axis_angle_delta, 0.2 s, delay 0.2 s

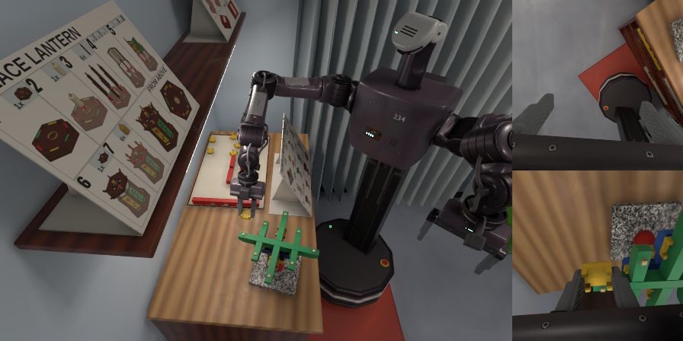R 596 -224 1025, 29 18 -94, -52 85 0, 33. L 458 306 1233, 0 1 -100, 0 -100 -1, 110. Base. Camera 981 235 1806, -50 -52 -69, -70 71 -3

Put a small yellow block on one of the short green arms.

right position: 5.4 7.9 0.8; rotation: -0.03 -0.12 -0.99 2.2; gripper: 0.0
left position: 0.0 0.0 0.0; rotation: -0.80 -0.59 0.08 0.1
base: 0.0 0.0 0.0
